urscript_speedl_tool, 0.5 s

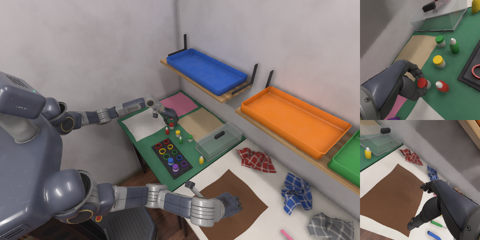R 117 752 265, 0 100 0, 83 0 56, 96, tips 15 -12 123, 21 106 124, 4 106 125, -13 107 122, -28 104 102. L -109 876 870, 0 100 0, -99 0 -11, 23, tips 15 -26 124, 24 -65 125, 6 -64 125, -10 -40 60, -21 -39 55. Base. Camera 915, -4 69 72, 100 6 0

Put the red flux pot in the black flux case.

speedl(in_tool([0.000, 0.000, 0.000, 0.00, 0.00, 0.00]), a=5) # right
rq_move(0) # right
set_thumb([0.000, 0.000, 0.000]) # right
set_index([0.000, 0.000, 0.000]) # right
set_middle([0.000, 0.000, 0.000]) # right
set_ring([0.000, 0.000, 0.000]) # right
set_little([0.000, 0.000, 0.000]) # right
speedl(in_tool([0.001, 0.000, -0.056, 0.00, 0.00, 0.00]), a=5) # left
rq_move(232) # left
set_thumb([0.000, -0.005, -0.001]) # left
set_index([0.000, 0.000, 0.000]) # left
set_middle([-0.001, 0.004, -0.001]) # left
set_ring([0.000, -0.004, -0.004]) # left
set_little([-0.002, -0.002, -0.006]) # left
set_base([0.000, 0.000, 0.000])
